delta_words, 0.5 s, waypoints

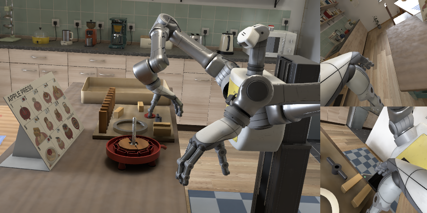R 45 504 1458, -2 100 4, 94 0 34, 104, tips 8 -16 130, 25 119 131, 6 119 132, -11 119 128. L 130 414 771, 0 100 0, 92 0 38, 104, tips 9 10 133, 25 -112 135, 6 -113 135, -11 -113 131. Camera 625, 2 31 95, 100 -6 0

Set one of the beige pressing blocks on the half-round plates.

R left 3 down 16 away 57 tipnear 3 cw 18 close 1t500500500m500500500r500500500 L right 0 tipaway 0
